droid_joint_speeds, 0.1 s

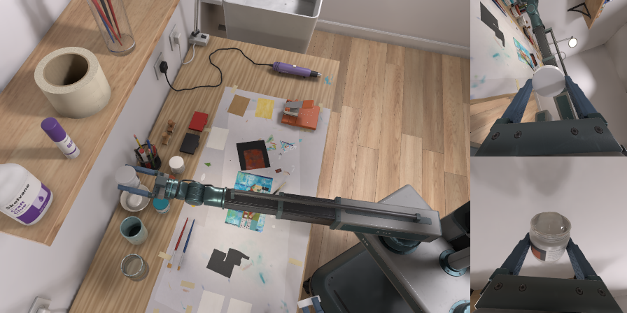R joints 38 164 161 -1 16 5, 802 -760 211, 76 -59 27, 60 80 8, 66. L joints -9 60 43 90 -96 165, 487 -140 148, -26 -97 0, -25 7 97, 66. Torso joints 419. Camera 741 -158 1252, -25 -41 -88, -87 50 1

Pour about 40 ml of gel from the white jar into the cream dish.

[0.03, -0.001, -0.001, -0.28, -0.04, 0.61, 0.30, 0.00, 0.000, 0.000, 0.00, 0.00, 0.00, 0.31, 0.000]
